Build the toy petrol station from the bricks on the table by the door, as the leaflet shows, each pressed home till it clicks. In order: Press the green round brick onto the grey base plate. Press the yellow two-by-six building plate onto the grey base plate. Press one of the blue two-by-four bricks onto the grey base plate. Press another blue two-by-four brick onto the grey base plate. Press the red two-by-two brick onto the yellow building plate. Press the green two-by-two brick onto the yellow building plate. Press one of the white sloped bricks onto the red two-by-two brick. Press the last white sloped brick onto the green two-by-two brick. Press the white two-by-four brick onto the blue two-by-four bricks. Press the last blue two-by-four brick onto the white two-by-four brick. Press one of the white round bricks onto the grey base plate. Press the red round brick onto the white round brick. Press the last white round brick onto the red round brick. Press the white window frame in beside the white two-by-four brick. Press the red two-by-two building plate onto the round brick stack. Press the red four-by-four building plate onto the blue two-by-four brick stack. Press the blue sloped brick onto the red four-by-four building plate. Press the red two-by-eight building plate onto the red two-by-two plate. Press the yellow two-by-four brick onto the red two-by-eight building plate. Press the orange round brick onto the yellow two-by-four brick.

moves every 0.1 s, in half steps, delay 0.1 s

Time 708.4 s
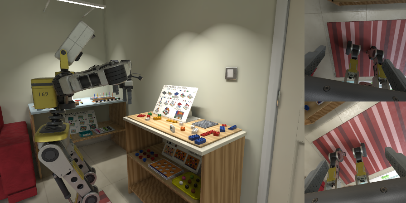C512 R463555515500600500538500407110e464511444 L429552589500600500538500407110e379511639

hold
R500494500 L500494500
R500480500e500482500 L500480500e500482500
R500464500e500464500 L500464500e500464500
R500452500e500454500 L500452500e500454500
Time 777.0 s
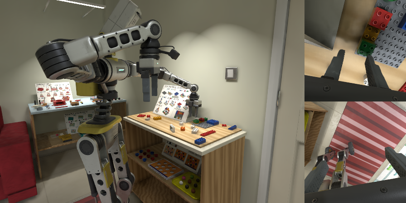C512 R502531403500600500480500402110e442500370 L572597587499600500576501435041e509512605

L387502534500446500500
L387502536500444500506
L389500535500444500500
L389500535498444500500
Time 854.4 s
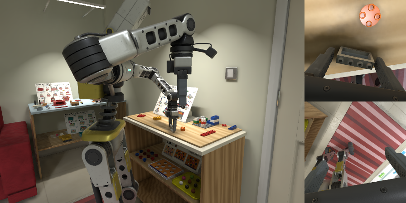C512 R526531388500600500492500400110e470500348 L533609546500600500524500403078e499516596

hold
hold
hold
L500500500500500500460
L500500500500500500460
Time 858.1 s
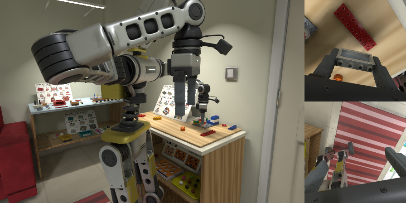C512 R525531360500600500462500407110e460500340 L581594533500600500471500404063e540509584

L511470521500512500500
L522468546500518500500
L534474568500522500500
L544484585500526500500
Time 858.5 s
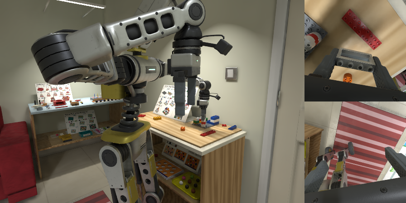C512 R525531360500600500462500407110e460500340 L586588542500600499460499408063e535508586

L547492593500528500500
L548498597500530500500
L550502599502530500500
L550508597502530500500
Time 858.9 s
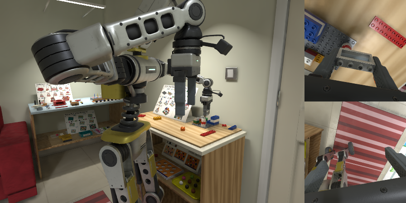C512 R525531360500600500462500408110e460500340 L595587559499600499444499417063e533508587

L550514595500532498500
L551526591500532498500
L548538585502530498500
L537548560502524498500
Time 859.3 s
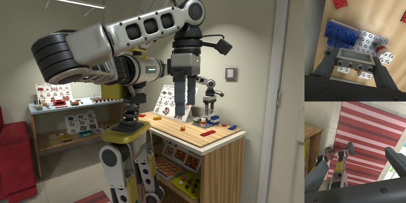C512 R525531360500600500462500408110e460500340 L607592581499600499425499434063e541509583

L522552534502518500500
L510540513502510500500
L502526504
L500512500
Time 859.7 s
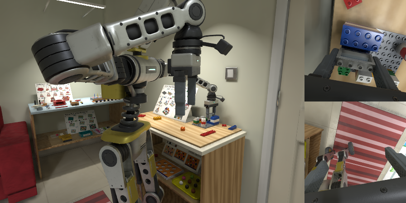C512 R525531360500600500462500408110e460500340 L610601586500600500420499440063e547512580

hold
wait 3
L498500500
hold
hold
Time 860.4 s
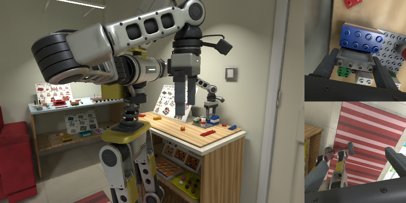C512 R525531360500600500462500408110e460500340 L610601586500600500420500440063e547512580

hold
L500506500
L500510500502500500500
L498510500
L498508498
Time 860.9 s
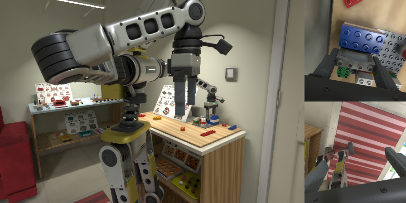C512 R525531360500600500462500408110e460500340 L610602586500600500420500440063e548512580

L498514500
L500522500
L500520500
hold
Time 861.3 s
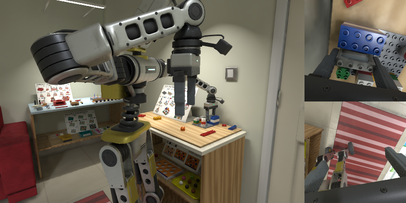C512 R525531360500600500462500408110e460500340 L610603586500600501420500440063e548512579

L498518500
hold
L498516500
L500508500
L500500500500500500510
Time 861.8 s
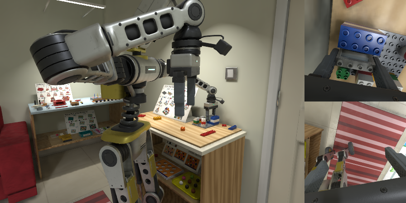C512 R525531360500600500462500408110e460500340 L610603586500600501420500440063e548512579

L500500500500500500509
hold
hold
L500496500
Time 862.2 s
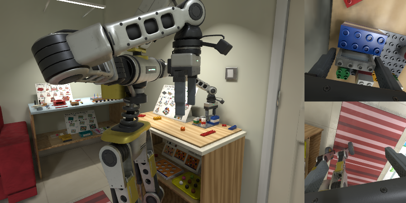C512 R525531360500600500462500408110e460500340 L610603586500600501420500440072e548512579

L500480500
L502460498
L508444485500490500500
L516440466498476498500
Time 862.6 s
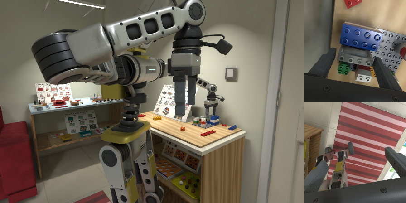C512 R525531360500600500462500408110e460500340 L611596585500600501421500438072e545510581

L535460439496462497500
Re500500502 L553490421493452495512e539498475
L567518417495446495500e564504460
L570534431495446495500e563512452
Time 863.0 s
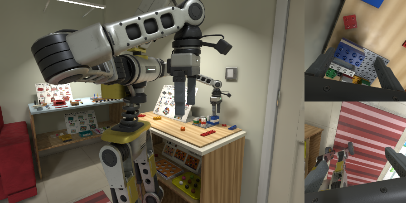C512 R525531360500600500462500407110e460500339 L621592570504600498446500416084e552510577

L556548461495454495500e553522455
L537552493497464494500e536522465
L519542506500480496500
L506526503500492498500
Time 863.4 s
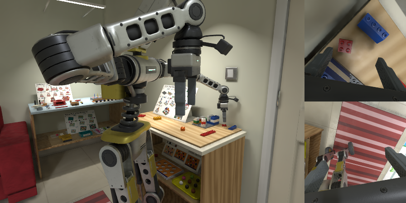C512 R525531360500600500462500407110e460501339 L629602565508600497470500405084e561514569

hold
L500502500
L500500500
hold
L500504500
L500522502500498500500
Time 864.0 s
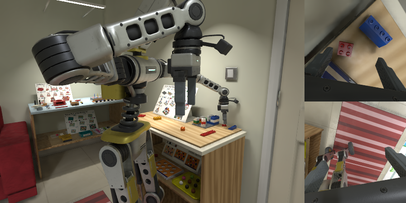C512 R525531360500600500462500408110e460501339 L630603565508600497471500404084e561515568

L500540504500496500500
L500536502
L500522500
L500512500
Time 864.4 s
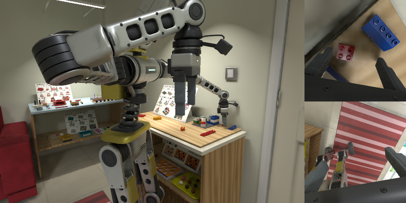C512 R525531360500600500462500407110e460501339 L630610566508600497473500404084e563519566

L500510500
hold
hold
hold
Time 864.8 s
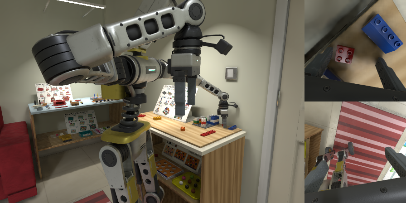C512 R525531360500600500462500408110e460501339 L630612566508600497472500404084e563520565

L500500500500500500460
L500500500500500500460
L500500500500500500467
hold
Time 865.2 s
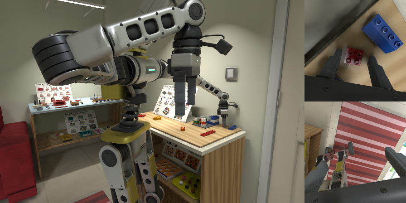C512 R525531360500600500462500408110e460501339 L630612566508600497472500404044e563520565

hold
hold
L500500500500500500467
L500500500
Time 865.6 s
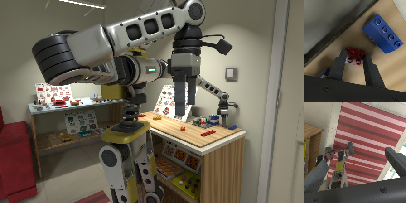C512 R525531360500600500462500408110e460501339 L630612566508600497472500404031e563520565

hold
hold
L498490500500502500500
L494474499500506500500
L481454492500514500500
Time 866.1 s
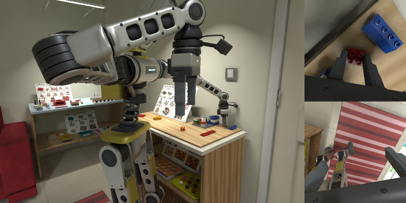C512 R525531360500600500462500408110e460501339 L629610566508600497471500404031e562518567

L462438486500524500500
L446428484500532500500
L434424484500536502500
L424426489498538502500
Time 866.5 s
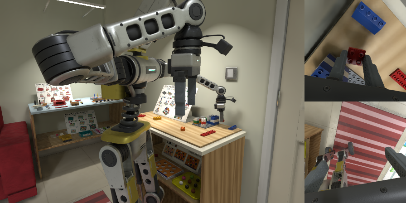C512 R525531360500600500462500408110e460501339 L621597563508600496454501411031e550510578

L415432498498538502500
L406450507500538502500
L400472510500538502500
L413500510498534502500
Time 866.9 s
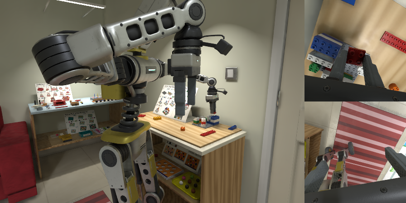C512 R525531360500600500462500408110e460501339 L602584563507600495431501427031e530508588

Re502500500 L440530507498528502500e455504511
L470542504500518500500
L490532501500508500500
L496518502
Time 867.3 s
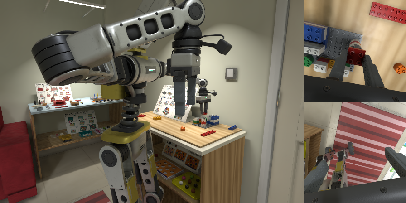C512 R525531360500600500462500407110e460501339 L591589565505600493420500440031e525508589

hold
hold
hold
L502512498500498500500
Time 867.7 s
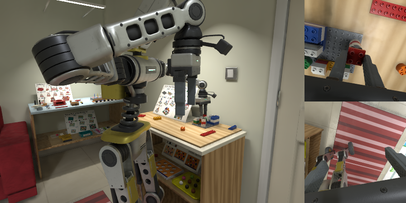C512 R525531360500600500462500407110e460501339 L591591565505600493420500441031e525508589

L502522500498494500500
L502520500
L500514500
hold
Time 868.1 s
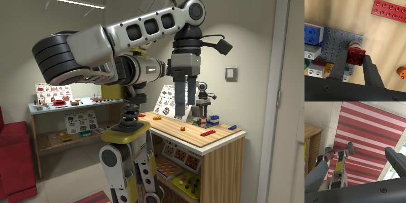C512 R525531360500600500462500408110e460501339 L591594565505600492421499438031e527508589

L500506500
L500514500
L500522500
L500524500
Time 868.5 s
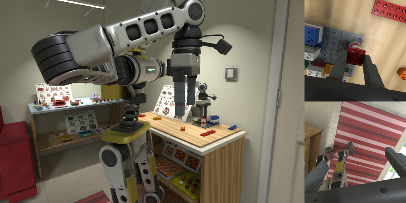C512 R525531360500600500462500408110e460501339 L591595565505600492421499438031e527508588

hold
hold
L498506500
L498492500
L500488500
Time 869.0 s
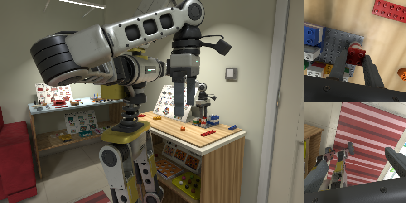C512 R525531360500600500462500408110e460501339 L591595565505600492421499438031e527508589

L500490500
hold
hold
L500504500502502496500
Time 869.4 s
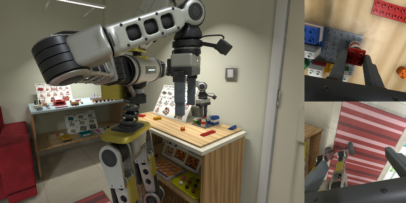C512 R525531360500600500462500408110e460501339 L591593565505600492421499438031e526508589

L500506500501504494500
L500506500502502496500
L500506500
L498506500
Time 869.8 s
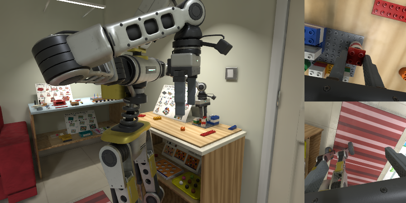C512 R525531360500600500462500408110e460501339 L591595565508599493420502440031e526508589

L498506502
L498514500
L500522500
L500524500
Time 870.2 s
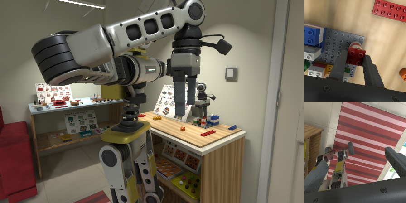C512 R525531360500600500462500408110e460501339 L591595565508599493420502440031e526508589

hold
L498522502
hold
L498520502
L498506500
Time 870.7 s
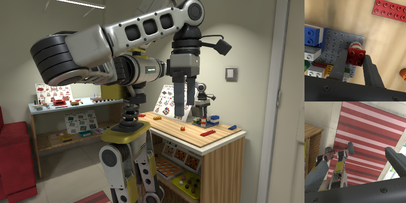C512 R525531360500600500462500408110e460501339 L591596565508599493420502440031e526508589

L500484502
L500480500
hold
hold
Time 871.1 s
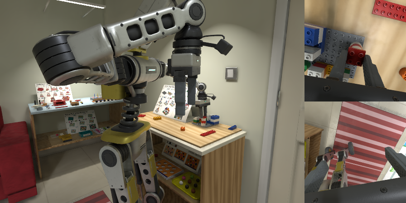C512 R525531360500600500462500408110e460501339 L591594565507599493420502440031e525508589

hold
hold
hold
L500498502496500500500
L500496502492500503500
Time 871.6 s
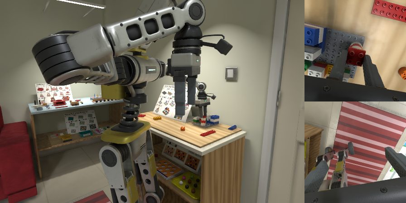C512 R525531360500600500462500408110e460501339 L591594565507599493420502440031e525508589

L500500502
L500506500
L500508500
L498506502
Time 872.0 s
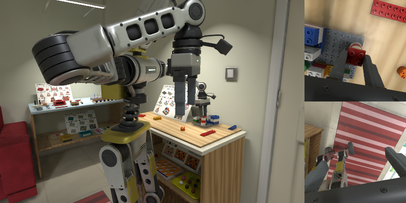C512 R525531360500600500462500408110e460501339 L591594565506599490420499440031e526508589

L498512502
L498520500
L500516500
hold
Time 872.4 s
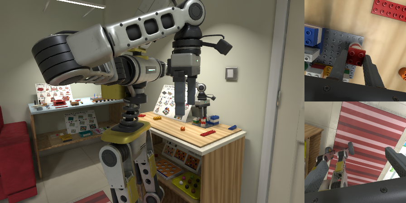C512 R525531360500600500462500408110e460501339 L591596565506599490420499440031e526508589

hold
L500504500
L500500500500500500510
hold
L500496500
